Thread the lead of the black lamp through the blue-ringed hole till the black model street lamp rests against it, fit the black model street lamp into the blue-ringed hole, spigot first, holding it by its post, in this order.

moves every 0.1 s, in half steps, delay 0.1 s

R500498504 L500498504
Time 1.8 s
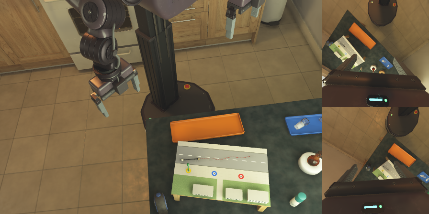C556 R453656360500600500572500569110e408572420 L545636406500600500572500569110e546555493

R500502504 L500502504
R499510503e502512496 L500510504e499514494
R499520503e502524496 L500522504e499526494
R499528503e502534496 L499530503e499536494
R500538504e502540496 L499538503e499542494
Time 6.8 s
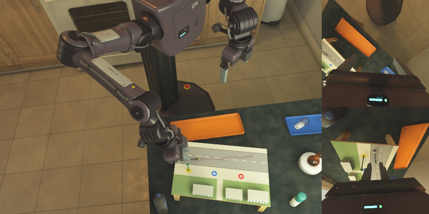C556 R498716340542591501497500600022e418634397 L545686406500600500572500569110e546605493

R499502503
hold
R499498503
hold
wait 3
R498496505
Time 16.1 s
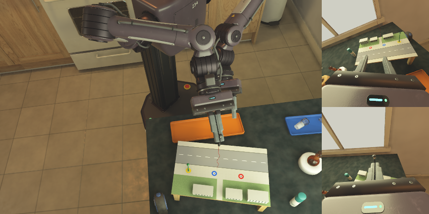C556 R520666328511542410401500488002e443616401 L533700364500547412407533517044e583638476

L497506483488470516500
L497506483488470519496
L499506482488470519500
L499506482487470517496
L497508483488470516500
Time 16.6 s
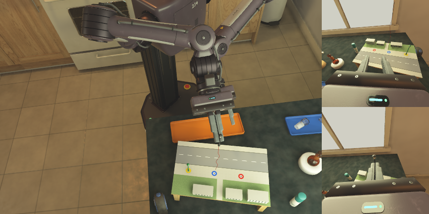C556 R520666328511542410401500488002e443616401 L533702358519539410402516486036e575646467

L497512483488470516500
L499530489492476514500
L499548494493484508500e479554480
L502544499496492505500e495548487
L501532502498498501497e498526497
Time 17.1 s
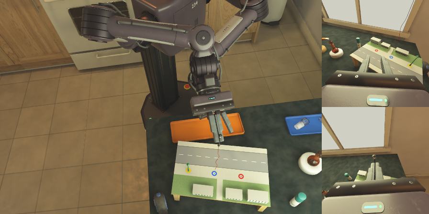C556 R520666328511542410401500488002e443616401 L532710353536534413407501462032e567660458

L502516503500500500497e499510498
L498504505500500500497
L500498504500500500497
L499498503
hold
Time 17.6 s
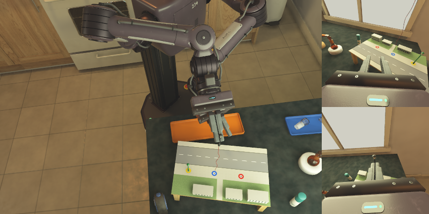C556 R520666328511542410401500488002e443616401 L532714353536534413408500461029e567664458

hold
hold
hold
L500496504
L501496506
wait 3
R499500503 L503498501498506501500
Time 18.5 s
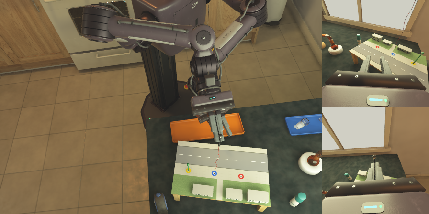C556 R520666328511542410401500488002e443616401 L533714354536534413408500461029e568664458

R499502503 L507498496498512501500
R499502503 L516498491500518500500
R499502503 L518498487500522500500
R499504503 L521498484500528500500
R499504503 L524498482500534500500
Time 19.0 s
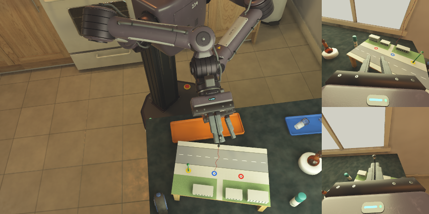C556 R520667327511542410401500488002e443616400 L535714351525534409404500473029e572657461

L527496482500534500500
L527496482500534500500
L524498482500536500500
L521498481500536500500e522514511
L519496478498534501500e525534507
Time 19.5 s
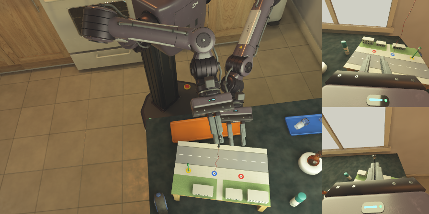C556 R520668327511542410401500487002e443616400 L542714345495534406400500505029e579650468

L517498474498534501500e515542498
L514498472500534500500e505546493
L511498471500534500500e497554486
L510498473500534500500
L511498475500532500500
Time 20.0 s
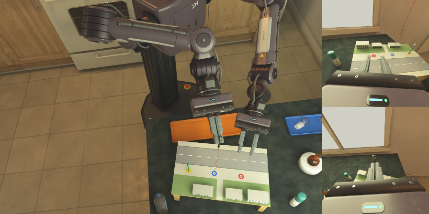C556 R520668327511542410401500487002e442617400 L547714337465534413407500537029e583660467

L511498480500528500500
L507498484498524501500
L504496491498516501500
L503498498500510500500
L503496501
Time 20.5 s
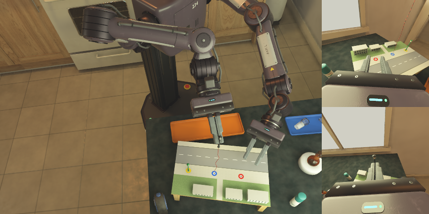C556 R520668327511542410401500488002e442617400 L549714330445534424419500559029e574674460

L500498504
hold
hold
hold
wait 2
L498496508
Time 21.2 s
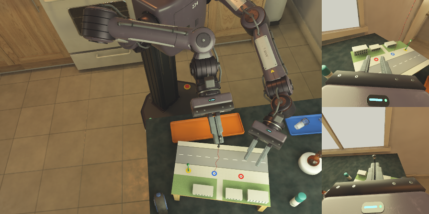C556 R520668327511542410401500487002e442617400 L550714330443534425420500561029e571676459

hold
hold
hold
R499500503
R499504503
R502504503
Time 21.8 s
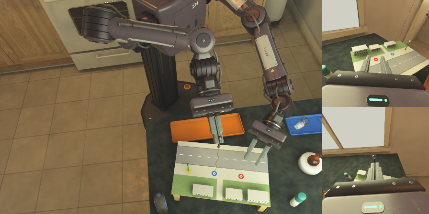C556 R520668327511542410401500488002e442617400 L549714330443534425420500561029e572675460

R502504503
R500504504
R499504503
hold
hold
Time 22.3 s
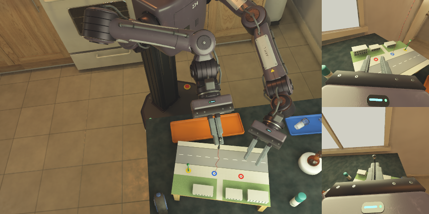C556 R520670327511542410401500487002e443617400 L549714330443534425420500561029e572675460

hold
R500500504
hold
R500502504
R500502504
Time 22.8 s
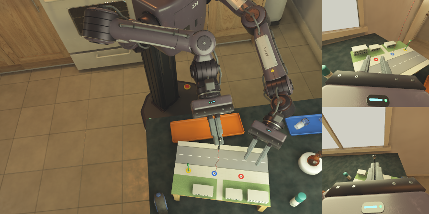C556 R520670327511542410401500488002e443617400 L549714330443534425420500561029e572675460

R499504503
R499504503
R500508504e502510487
R500512504e501516481
R499508503
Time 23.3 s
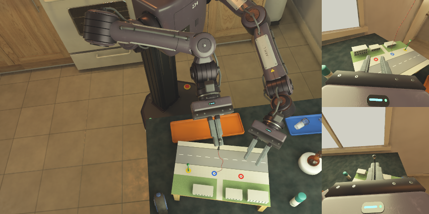C556 R520673327511542410401500487002e443618398 L550714330443534425420500561029e572675460

hold
hold
R500490504
R500486504
R499484503
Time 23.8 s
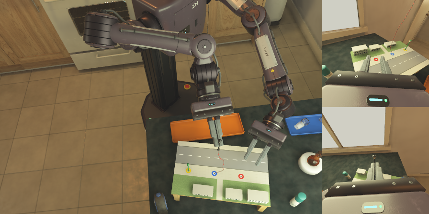C556 R520673327511542410401500487002e443619397 L549714330443534425420500561029e572675460

R499484503
R499484503
R500486504
R500490504
hold
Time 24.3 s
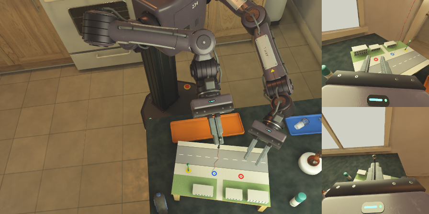C556 R520669327511542410401500488002e442618398 L549714330443534425420500561029e572675460

hold
hold
hold
hold
hold
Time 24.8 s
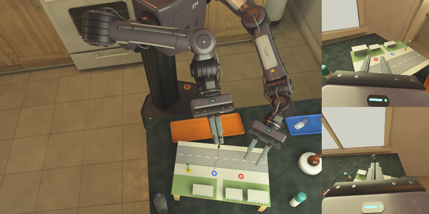C556 R520669327511542410401500488002e442618399 L549714330443534425420500561029e572675460

hold
hold
hold
hold
hold
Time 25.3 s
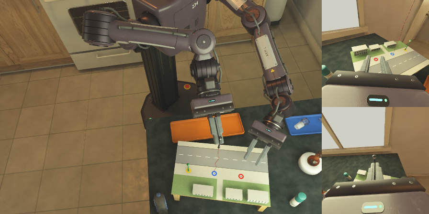C556 R520669327511542410401500488002e442618399 L549714330443534425420500561029e572675460

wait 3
R499498503
R499500503
hold
R498500504
R498500504
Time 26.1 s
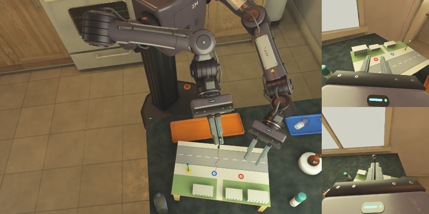C556 R520669327511542410401500487002e442618398 L549714330443534425420500561029e572675460

R498500504
R499500503
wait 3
R500498504
R500500504
R500502504
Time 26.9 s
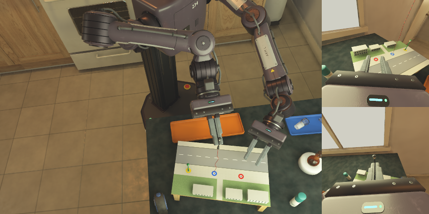C556 R520670327511542410401500488002e442618398 L549714330443534425420500561029e572675460

R500502504
R499504503
R499504503
R500508504
R500512504
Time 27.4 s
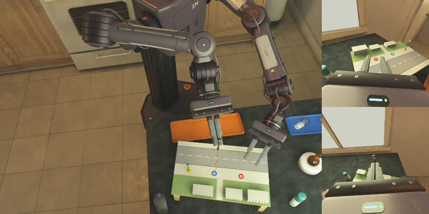C556 R520671327511542410401500488002e442619398 L549714330443534425420500561029e572675460

R499508503
hold
hold
R500498504
R500500504
R500514504500498500500
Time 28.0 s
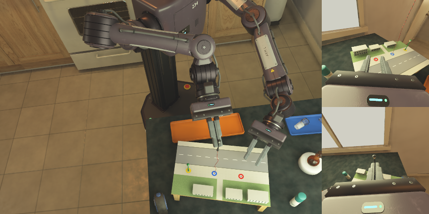C556 R520673327511542410401500488002e443619397 L549714330443534425420500561029e572675460

R502530503
R501542502
R498546501499498498500
R487538501501498493500
R475526500501500486500
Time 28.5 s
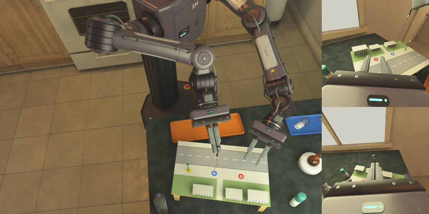C556 R520684327513542410401501486002e444621395 L550714330443534425420500561029e572675460

R469520499502500483500
R472516500504500482500
R479514500503500485500
R487510501500500488500
R492504502
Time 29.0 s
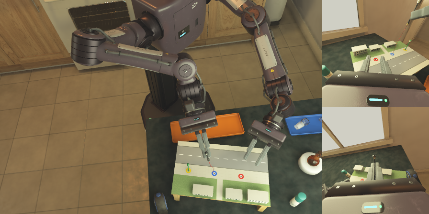C556 R513689326520542411402517486002e431629393 L549714330443534425420500561029e572675460

hold
hold
R492504502502500495500
R484510500503500489500
R478514498503500485500
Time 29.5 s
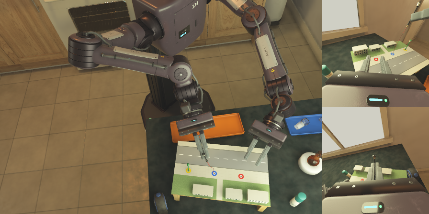C556 R511691326521541411403521487002e427632393 L550714330443534425420500561029e572675460

R477514499502500483500
R477514499501500481500
R478516501502500483500e444584502
R482516501503500485500
R488514502501500486500e465558511
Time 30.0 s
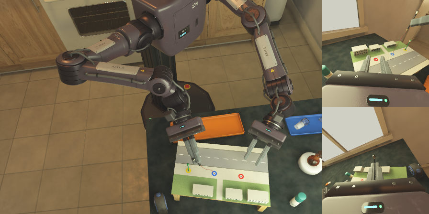C556 R505696325528540412408537487002e411650393 L549714330443534425420500561029e572675460

R489516501501500486500e479504519
R488520502502500483500e486466524
R493522504501500486500e492480514
R506520506500500496500e498530492
R516514505499500507500
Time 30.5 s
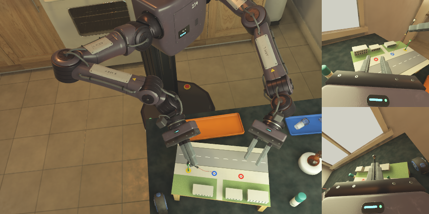C556 R503701325533536413414549488002e405652398 L550714330443534425420500561029e572675460

R521502504498500513500
R516496505498500513500
R512494505497502515500e537660484
R516492507496502518500e559646483
R520494507498500517500e568602482
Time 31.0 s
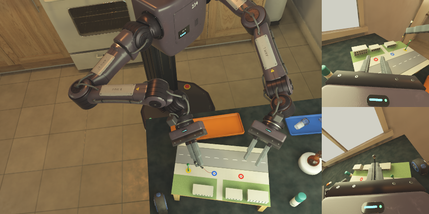C556 R508702325528539412408538488002e409684392 L549714330443534425420500561029e572675460

R523492508496500518500e573570479
R523494508496500518500e575556483
R522494506496500518500e577548486 L498496505
R523496508496500518500e587556495
R523496508496500518500e597586521
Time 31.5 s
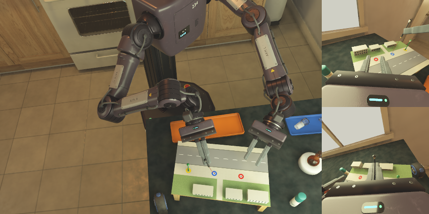C556 R514701326521541411403521486002e429705387 L549714330443534425420500561029e572675460

R520498507498502517500e585580532
R517502509498502517500e558544522
R517498509496500518500e531512506
R518500508496500518500e517498497
R518502508496502518500e507490492
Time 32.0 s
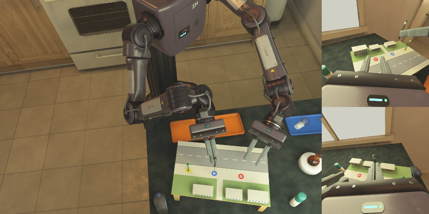C556 R520702326514542410401503486002e449722393 L549714330443534425420500561029e572675460

R516506507496500518500e500486488
R515508506496500518500e497482486
R515510506497500515500e493480483
R505520504e473476485
R493526504501500497500e457474485
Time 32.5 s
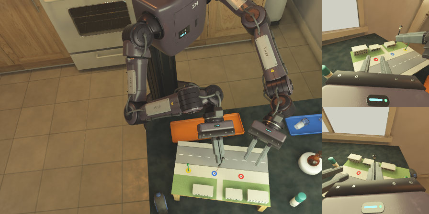C556 R524705327507542409402487487002e451720391 L549714330443534425420500561029e572675460

R489520504501500493500e459476489
R490510503501498490500
hold
R499498503501500497500
hold
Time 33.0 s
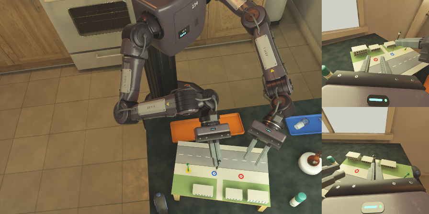C556 R522709327509542410401492486002e442716390 L549714330443534425420500561029e572675460

R500496504
hold
hold
R495504503500500496500
R490510503501500490500
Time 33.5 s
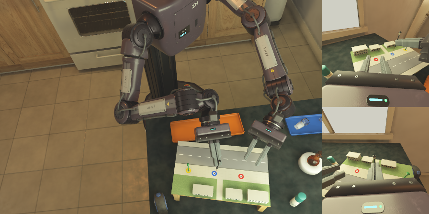C556 R522710327510542410401493486002e442716390 L549714330443534425420500561029e572675460

R488514502505500484500
R488516502507500480500
R487514501506500478500
R488510500508500477500
R491508500511500478500
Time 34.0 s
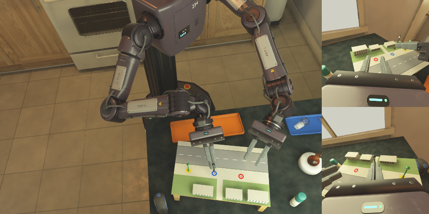C556 R519714326517544412402511487002e430709389 L549714330443534425420500561029e572675460

R494510501509500479500
R494510501509500479500
R494510501509498479500
R496508500509498479500
R496508500509500479500
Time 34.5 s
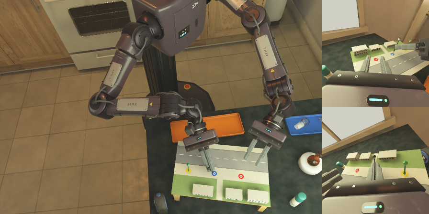C556 R517718326527548416406533488002e420703391 L549714330443534425420500561029e572675460

R497506502506500483500
R498504504503500489500
R500500504500500500500
R502496503498500508500
R505496504494500515500
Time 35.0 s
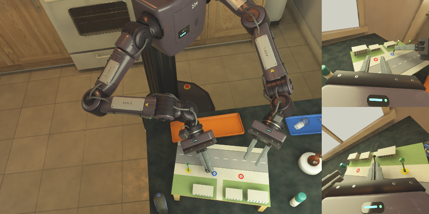C556 R517720326531548418410542490002e415699392 L549714330443534425420500561029e572675460

R506496506490500519500
R506494506489500522500
R506494506489500525500
R508496507490500527500
R508496507490502527500
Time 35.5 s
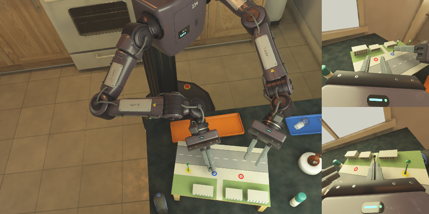C556 R518719326522546414403521487002e422703390 L549714330443534425420500561029e572675460

R507496508489502522500
R506496506490500519500
R503496505493500516500
R500496504496500509500
R500498504498500505500
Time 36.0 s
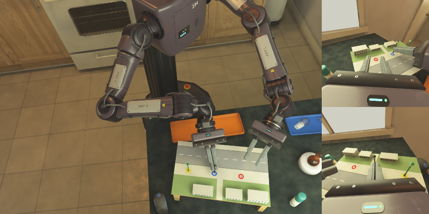C556 R520719327513542410401501487002e428704387 L549714330443534425420500561029e572675460

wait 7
R499496503
R499498503
hold
R499498503
hold
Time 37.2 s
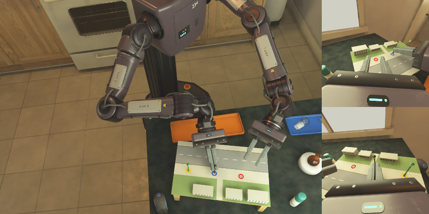C556 R520719327512542410401500487002e429704387 L549714330443534425420500561029e572675460

R500498504
R500498504
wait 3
R499498503
hold
R499500503
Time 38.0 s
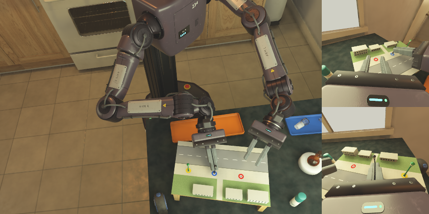C556 R520720327512542410401500487002e429704387 L549714330443534425420500561029e572675460

R499502503
R499502503
R498502505
R498504505
R499502503
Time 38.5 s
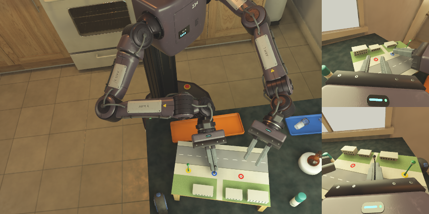C556 R520721327512542410401500487002e428702387 L549714330443534425420500561029e572675460

R499502503
R499502503
hold
hold
hold
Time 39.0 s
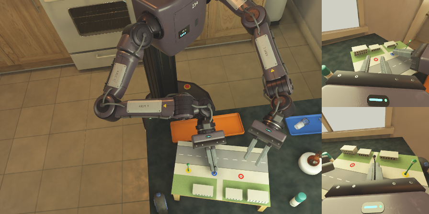C556 R520722327512542410401500487002e427701386 L549714330443534425420500561029e572675460

R499500503500500500534
hold
hold
hold
hold
hold
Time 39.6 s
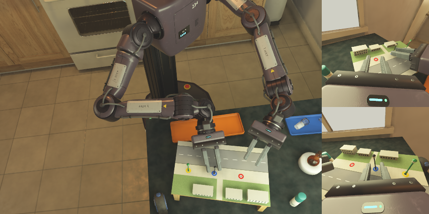C556 R520722327512542410401500487034e427700386 L549714330443534425420500561029e572675460

R500492509
R499484519
R497474531
R497464543
R494458550 L507494508
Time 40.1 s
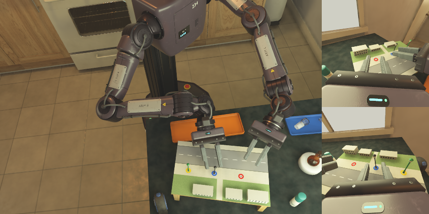C556 R520719330512542410401500487036e428706388 L549714330443534425420500561029e572675460

R492454555500500500500 L520490511
R492454555 L534482515
R493460548 L545478518
R496468537 L542480518
R497476527 L532484516
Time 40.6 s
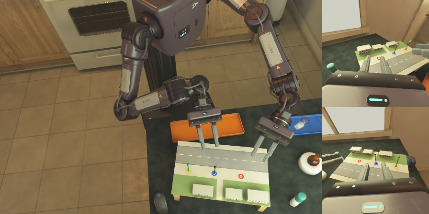C556 R518708344513542410401500486036e439727402 L557711332443534425420500561029e575674461

R498486517 L518490511
R498492508 L507494508
hold
hold
hold
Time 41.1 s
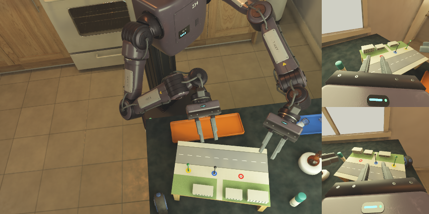C556 R517705347512542410401500486036e442731404 L561709333443534425420500561029e577673463

hold
hold
hold
hold
hold
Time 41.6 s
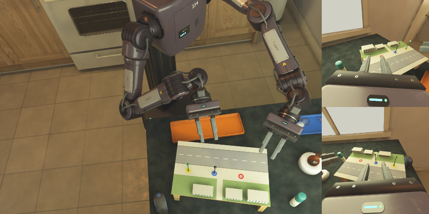C556 R517705347512542410401500486036e442731404 L561709333443534425420500561029e577673463

hold
hold
hold
hold
hold
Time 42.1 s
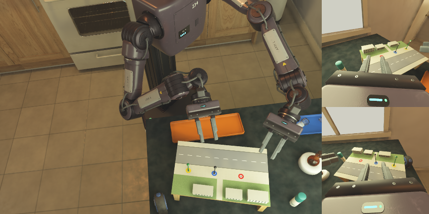C556 R517705347512542410401500486036e442731404 L561709333443534425420500561029e577673463

done
